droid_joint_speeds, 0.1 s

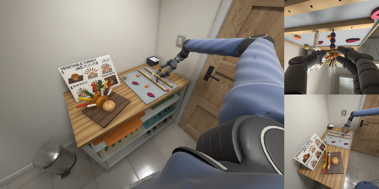R joints 104 71 -123 70 -54 63 -67, 764 -629 129, 15 80 -58, -98 18 -1, 27, tips 0 -26 177, 15 24 178, -15 24 178. Torso joints 712. Base. Camera 127 -53 671, 62 -37 -70, -51 -86 0

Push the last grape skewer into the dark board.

[-0.01, -0.03, -0.03, -0.07, 0.00, 0.05, -0.04, 0.82, 0.000, 0.000, 0.000, 0.000, 0.000, 0.000, 0.000, 0.000, 0.000, 0.000, 0.000, 0.000, 0.00]
